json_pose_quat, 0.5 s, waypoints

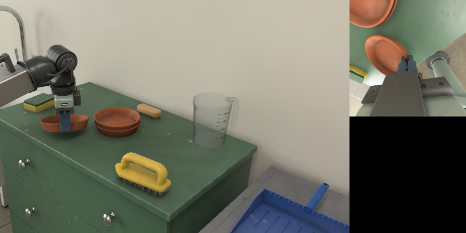R 678 502 54, -3 15 -99, 17 -97 -15, 7. Camera 847 -559 591, 13 89 -43, 99 -12 6
{"arm": {"position": [0.678, 0.502, 0.054], "rotation": [0.076, -0.993, -0.085, 0.007], "gripper": 0.007}}

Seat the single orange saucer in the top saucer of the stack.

{"arm": {"position": [0.678, 0.503, 0.112], "gripper": 0.000}}
